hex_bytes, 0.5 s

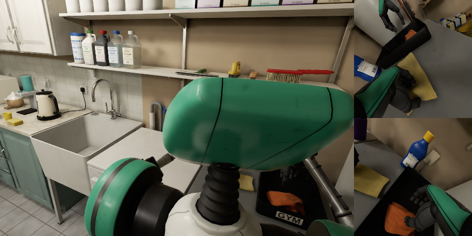R 473 533 667, 0 100 0, 44 0 90, 42, tips 15 18 125, 21 75 126, 4 75 125, -13 76 121, -28 78 109. L 226 642 818, 4 100 0, -96 4 27, 36, tips 15 -20 124, 21 -73 125, 4 -71 125, -13 -71 121, -27 -74 109. Base. Camera 1510, 1 37 93, 100 -3 0

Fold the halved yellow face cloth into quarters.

8008008008008008008F880080080080080080080080080080080080080080080080585E80D800800800C128027C57FE7FF8428018008497FE8008608007FE86B800800800800
